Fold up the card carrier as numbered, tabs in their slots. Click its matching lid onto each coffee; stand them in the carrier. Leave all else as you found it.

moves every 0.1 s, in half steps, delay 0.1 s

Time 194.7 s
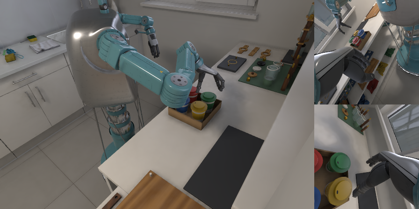C539 R554640448504597474600499510096t515491624i522602625m504602626e510596387 L484646568500600500456500590029t515475624i521431625m504431625e413594621

hold
hold
hold
hold
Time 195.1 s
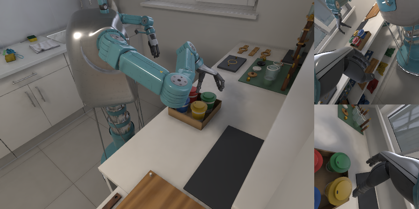C539 R554640448504597474600499510096t515491624i522602625m504602626e510596387 L484646568500600500456500590029t515475624i521431625m504431625e413594621

done
